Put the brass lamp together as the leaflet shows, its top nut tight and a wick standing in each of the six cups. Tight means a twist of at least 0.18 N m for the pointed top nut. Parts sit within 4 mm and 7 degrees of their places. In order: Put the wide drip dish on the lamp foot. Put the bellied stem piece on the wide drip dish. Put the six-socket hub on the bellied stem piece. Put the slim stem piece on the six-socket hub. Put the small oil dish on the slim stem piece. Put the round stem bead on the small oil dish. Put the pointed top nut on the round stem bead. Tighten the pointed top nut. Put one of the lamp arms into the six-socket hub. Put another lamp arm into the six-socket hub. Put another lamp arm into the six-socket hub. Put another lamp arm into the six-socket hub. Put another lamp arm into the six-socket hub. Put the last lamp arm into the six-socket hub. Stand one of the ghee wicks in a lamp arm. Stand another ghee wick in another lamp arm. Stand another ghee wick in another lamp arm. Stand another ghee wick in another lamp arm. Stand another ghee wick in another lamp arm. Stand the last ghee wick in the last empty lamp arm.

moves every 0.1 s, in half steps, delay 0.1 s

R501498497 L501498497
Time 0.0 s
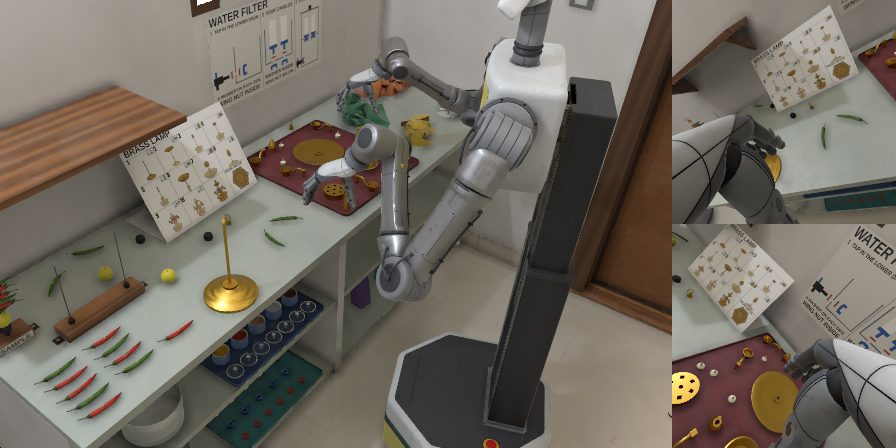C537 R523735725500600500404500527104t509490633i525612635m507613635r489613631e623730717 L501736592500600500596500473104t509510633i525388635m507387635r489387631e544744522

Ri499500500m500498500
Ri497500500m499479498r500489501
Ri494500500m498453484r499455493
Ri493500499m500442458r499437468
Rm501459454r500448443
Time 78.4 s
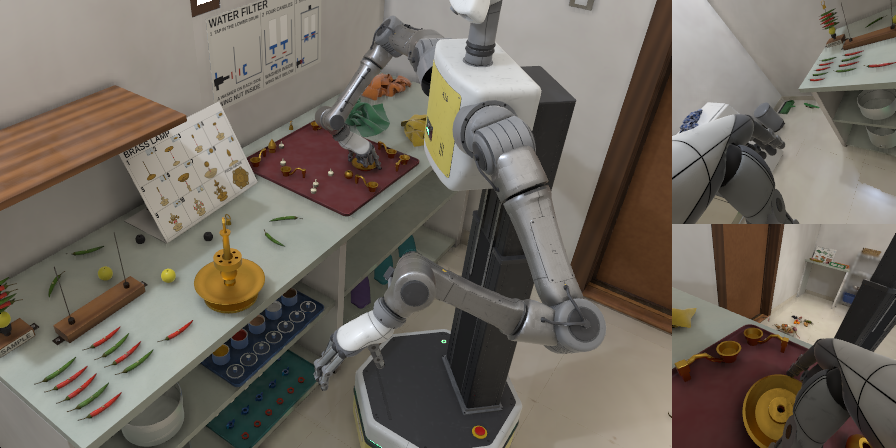C537 R533792735518593532586501449065t510496634i516608635m507547580r489543571e552680743 L510742455500600500595500531104t509510633i525388635m507387635r489387631e617721463

Rt500499500i500499500
Rt500504501i500495501m500500499r500500499
Rt500509501i500491502m500500497r500500497
Rt500510501i500490502m500500496
Rt500510501i500490502r500500497
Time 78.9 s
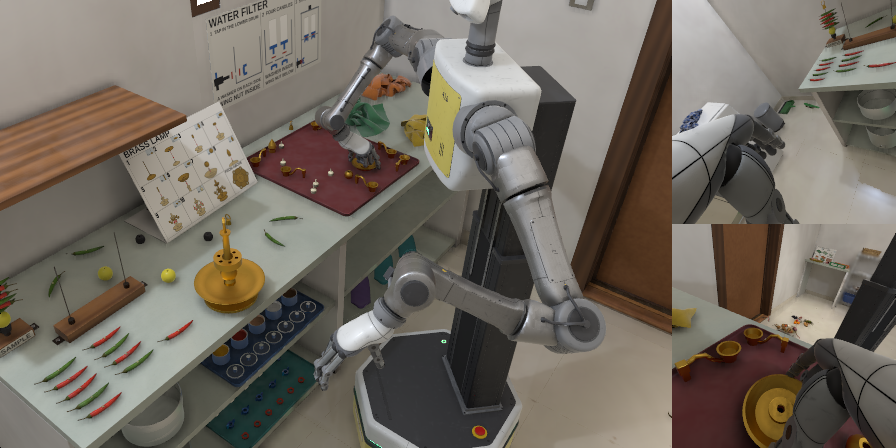C537 R533792735518593532586501449062t510497634i516605636m507547578r489543569e552679743 L510742455500600500595500531104t509510633i525388635m507387635r489387631e617721463

Rt500510501m500500497r500500497
Rt500510501m500500497r500500497
Rt499510501m500500497r500500497
Rt499509501m500500497r500501497
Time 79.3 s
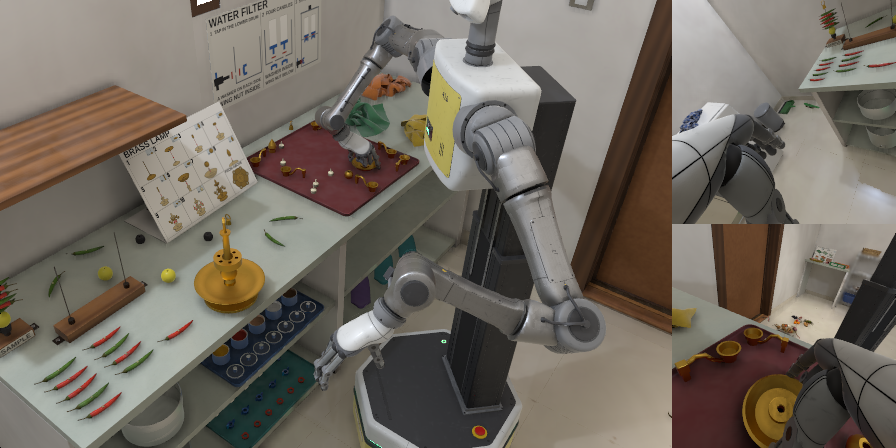C537 R533792735518593532586501449062t510498634i516605636m507547574r489543565e552679743 L510742455500600500595500531104t509510633i525388635m507387635r489387631e617721463

R502486499t499509501m500500497r500501497
R501464497t499509501m500500497r500501497
R493442485500506500500t499510501m500501497r500501498
R480426467500514500500t499510501
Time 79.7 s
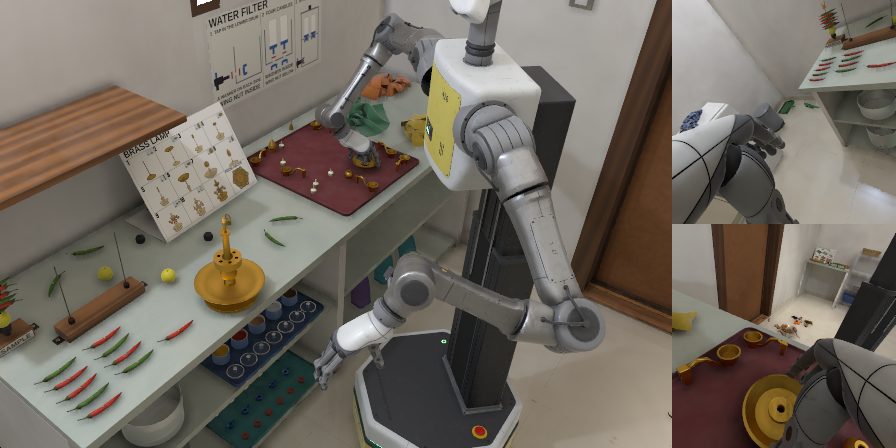C537 R533789735518593533586501449062t510498634i516605636m507547570r489544562e552676743 L510742455500600500595500531104t509510633i525388635m507387635r489387631e617721463

R468426444500522500500t499509501m500501498r500502499
R453434422499530498500t499509501
R446440411499536498500t499510501
R442442408499538498500t499510501e471492494
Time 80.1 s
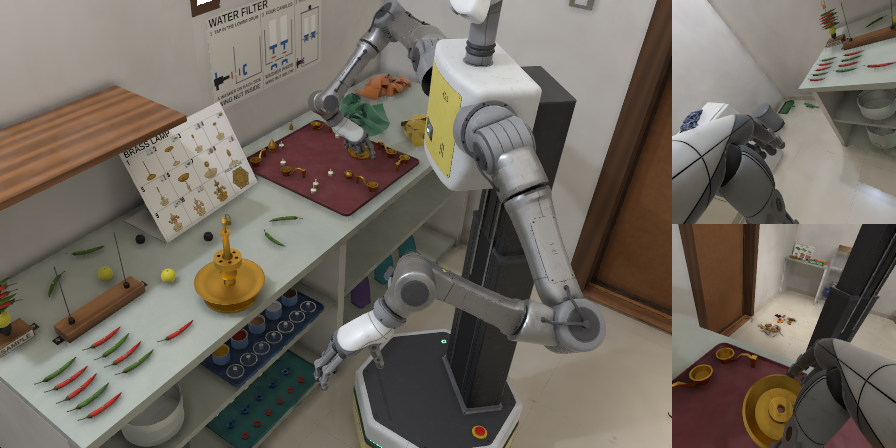C537 R526774723522593530577502436063t510498634i516605636m507548568r489546560e549667744 L510742455500600500595500531104t509510633i525388635m507387635r489387631e617721463

R442442408499538498500t499510501m500501500
R441444406498538501500t499510501
R443446405498538501500t499510501
R443446405497538499500t499510501
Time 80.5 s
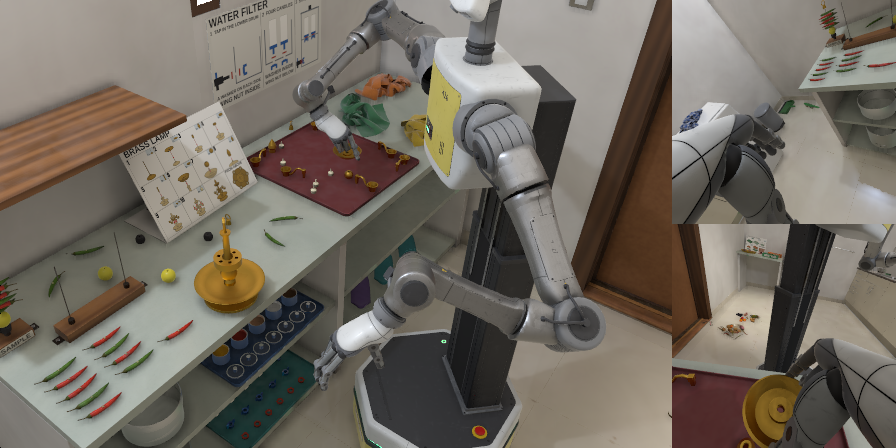C537 R513761702530593523557502418063t510498634i516605636m507549568r489547560e543666743 L510742455500600500595500531104t509510633i525388635m507387635r489387631e617720464

R442448403497538499500t499510501
R440452404498538501500t499510501
R442454403498538501500t499510501
R441454402498540501500t499510501
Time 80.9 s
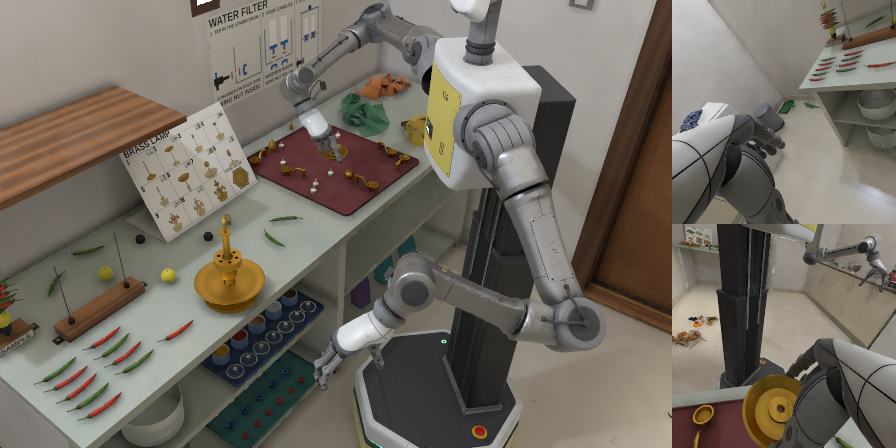C537 R501750681535593514532502405063t510498634i516605636m507549568r489547560e537668741 L510742455500600500595500531104t509510633i525388635m507387635r489387631e617720464

R441454402498540501500t499510501
R441456402496540502500t499510501
R441460402496540502500t499510501
R441460400498540501500t499510501e451520474
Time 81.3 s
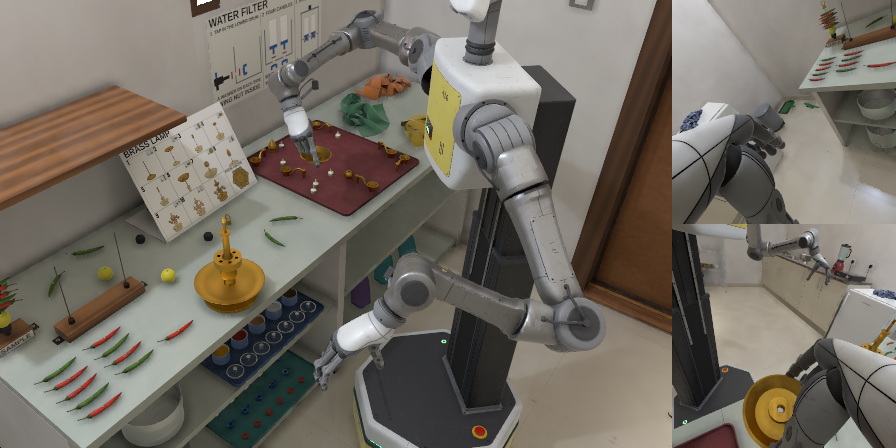C537 R488740659537593503503502400063t510498634i516605636m507549568r489547560e529673737 L510742455500600500595500531104t509510633i525388635m507387635r489387631e617720464

R441462400498540501500t499510501
R441464400497540503500t499510501
R440468398497540503500t499510501
R440470398499542503500t499510501
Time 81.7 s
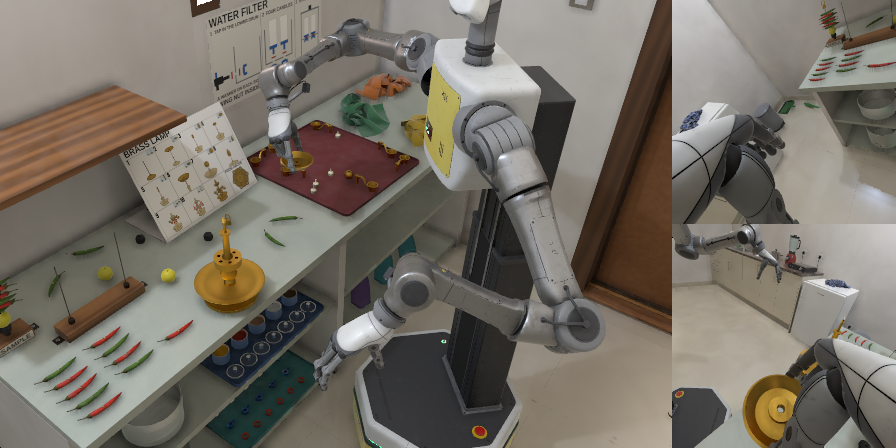C537 R474732637537593492474502404063t510498634i516605636m507549568r489547560e518677731 L510742455500600500595500531104t509510633i525388635m507387635r489387631e617721464

R440472398499542503500t499510501
R439474396497540503500t499510501i501490501
R441476395497540503500t499510501
R441480395499542503500t499510501
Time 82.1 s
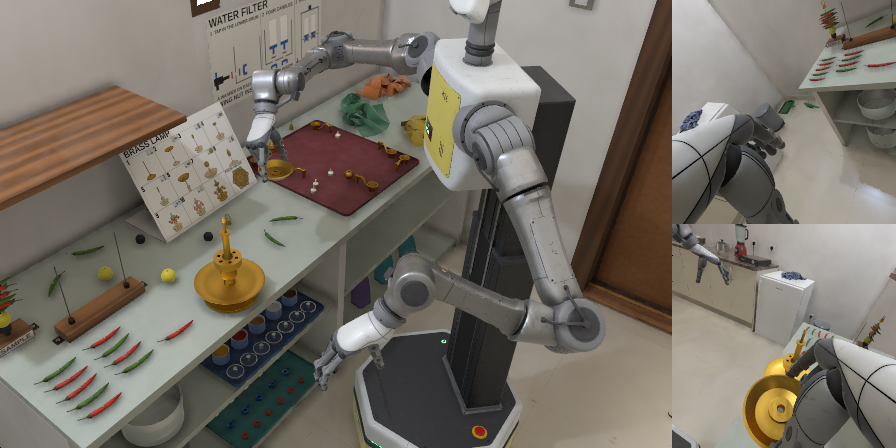C537 R461727614533593482446502416063t510498634i516605636m507549568r489547560e505684719 L510742455500600500595500531104t509510633i525388635m507387635r489387631e617721464

R441484395499542503500t499510501
R441486395497542503500t499510501
R441488397497540503500t499510501
R445494404500534504500t499510501
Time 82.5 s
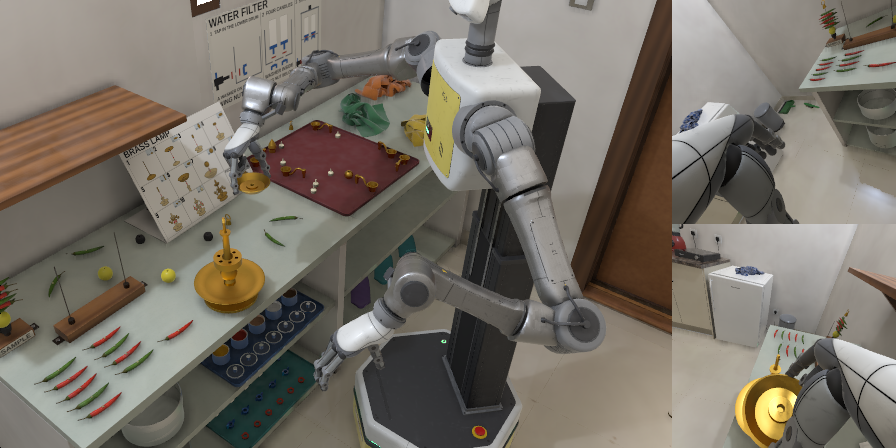C537 R447723591525593472423502436063t510498634i517604636m507549568r489547560e492693700 L510742455500600500595500531104t509510633i525388635m507387635r489387631e617721464

R451500413500524504500t499510501
R459508424499512503500t499510501
R470516444t499510501
R483524468499502503500t499510501
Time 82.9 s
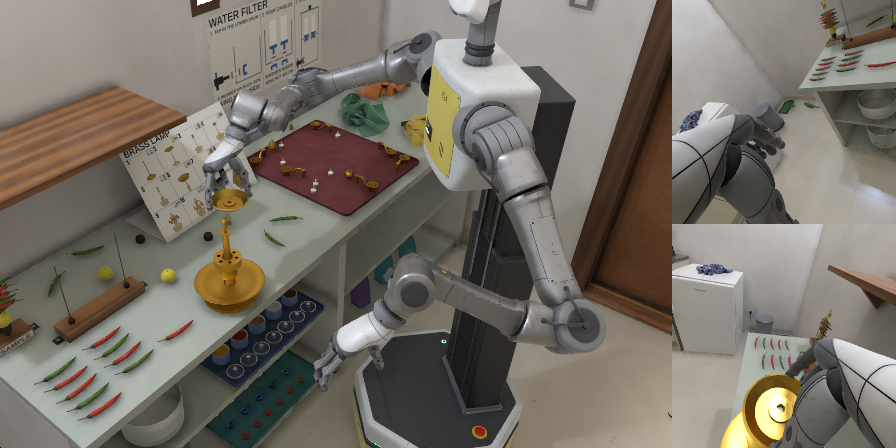C537 R435724569520593468413501450063t510498634i517604636m507549568r489547560e482698677 L510742455500600500595500531104t509510633i525388635m507387635r489387631e617721464

R492520488t499510501
R499508498t499510501
Rt499510501
Rt499510501i499491501
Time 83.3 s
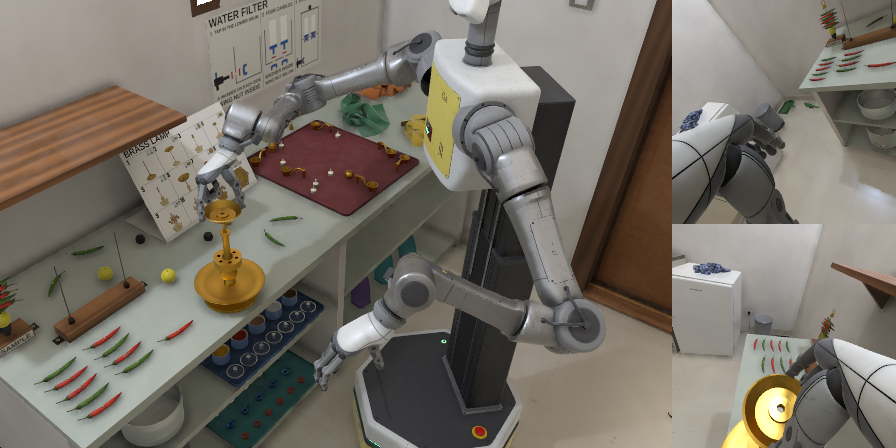C537 R433727567519593468413501451063t510498634i517604636m507549568r489547560e483699675 L510742455500600500595500531104t509510633i525388635m507387635r489387631e617721464

Rt499510501
R501500502t500510501
R501502502t500510501i500491502
R503504501499500498500t500510501
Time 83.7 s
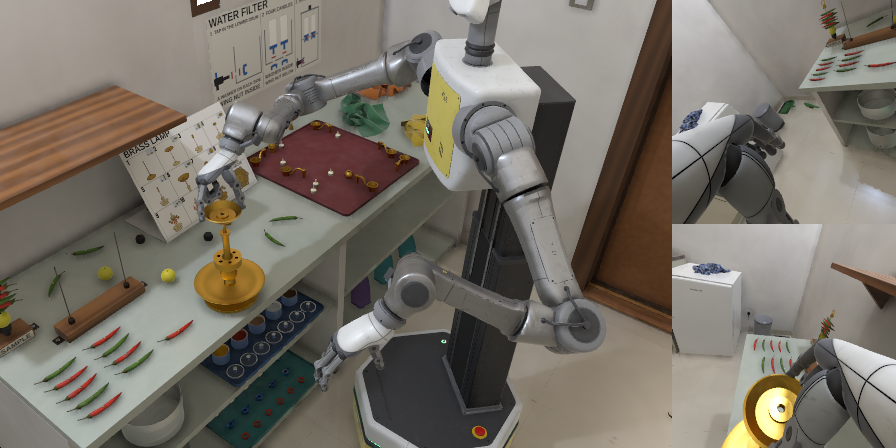C537 R433728566519593468413500451063t510498634i516604635m507549568r489547560e483700675 L510742455500600500595500531104t509510633i525388635m507387635r489387631e617721464

Rt499510501
R502502504t499509501
R502502504t499509501
R502504504t499509501
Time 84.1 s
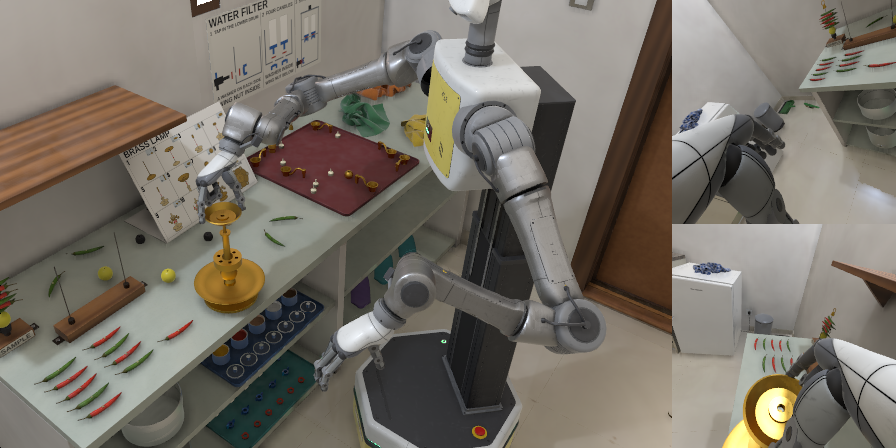C537 R433729566519593468413501451063t510498634i516605636m507549568r489547560e483700675 L510742455500600500595500531104t509510633i525388635m507387635r489387631e617721464

R503508501t499509501
R503512501t499510501
R502512504t499510501
R502508504t499510501
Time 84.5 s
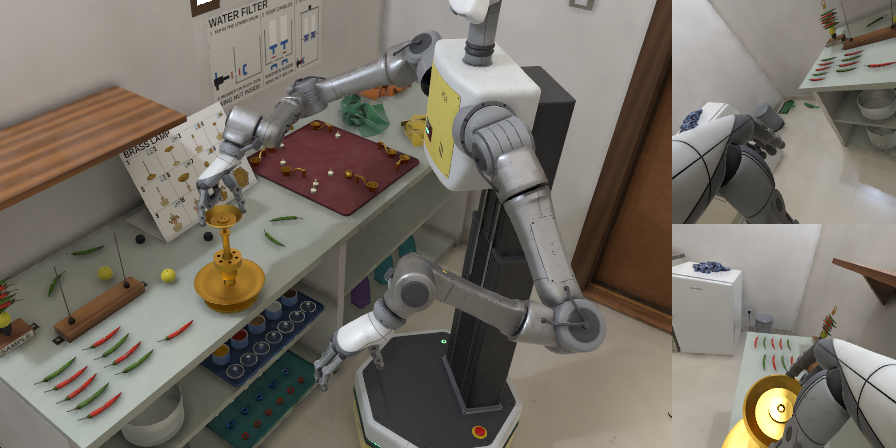C537 R433731566519593468413501451063t510498634i516605636m507549568r489547560e484702675 L510742455500600500595500531104t509510633i525388635m507387635r489387631e617721464

Rt499510501
Rt499510501
Rt499510501
Rt499510501
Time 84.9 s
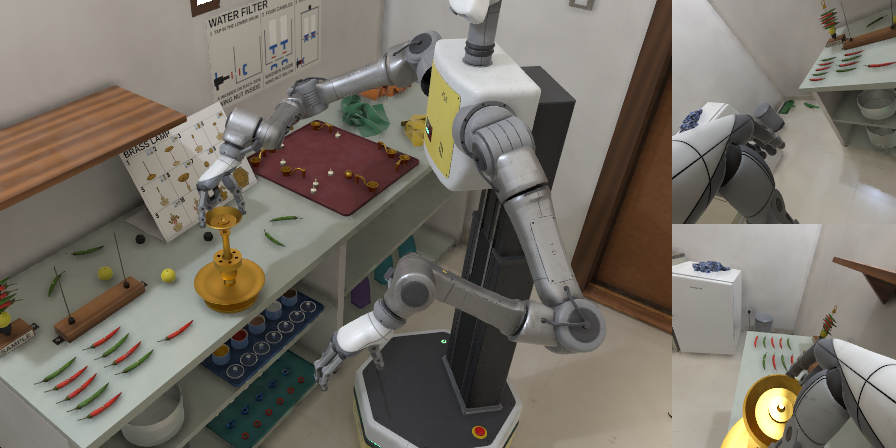C537 R433732566519593468413501451063t510498634i516605636m507549568r489547560e484702675 L510742455500600500595500531104t509510633i525388635m507387635r489387631e617721464

Rt499510501
Rt499510501
R502498504t499510501
R503498505t499510501
Rt499510501
Rt499510501
